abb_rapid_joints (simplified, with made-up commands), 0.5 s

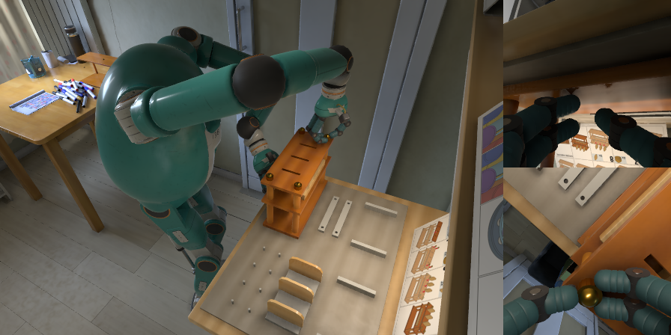R joints 119 50 -102 92 -63 74 37, 480 -106 189, 1 2 -100, -93 -36 -1, 11, tips 0 -15 129, 12 14 131, -12 13 131. L joints 74 20 -84 114 -164 62 160, 360 -185 43, 47 -64 -61, 80 59 0, 12, tips 0 15 145, 12 -14 147, -12 -14 147. Torso joints 483. Base. Camera 323 -867 753, -6 75 -66, 100 4 -5
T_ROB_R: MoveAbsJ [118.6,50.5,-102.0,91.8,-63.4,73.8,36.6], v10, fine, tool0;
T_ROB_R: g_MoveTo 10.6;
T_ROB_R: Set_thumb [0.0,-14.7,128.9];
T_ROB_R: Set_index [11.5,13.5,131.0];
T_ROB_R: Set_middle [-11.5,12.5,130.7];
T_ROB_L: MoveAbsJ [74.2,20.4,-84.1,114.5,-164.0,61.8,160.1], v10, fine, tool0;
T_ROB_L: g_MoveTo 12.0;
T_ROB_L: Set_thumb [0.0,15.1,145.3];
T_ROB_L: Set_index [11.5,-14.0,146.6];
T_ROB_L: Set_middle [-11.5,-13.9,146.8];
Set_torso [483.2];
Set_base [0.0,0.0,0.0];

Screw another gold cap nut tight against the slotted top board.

T_ROB_R: MoveAbsJ [124.2,48.9,-111.2,91.4,-57.2,68.7,98.4], v80, fine, tool0;
T_ROB_R: g_MoveTo 0.0;
T_ROB_R: Set_thumb [0.0,-12.3,127.7];
T_ROB_R: Set_index [11.5,10.5,128.9];
T_ROB_R: Set_middle [-11.5,9.4,129.3];
T_ROB_L: MoveAbsJ [73.9,20.1,-84.5,113.9,-163.9,61.5,160.0], v10, fine, tool0;
T_ROB_L: g_MoveTo 14.4;
T_ROB_L: Set_thumb [0.0,15.0,145.1];
T_ROB_L: Set_index [11.5,-17.6,147.9];
T_ROB_L: Set_middle [-11.5,-14.2,146.9];
Set_base [0.1,0.1,0.0];
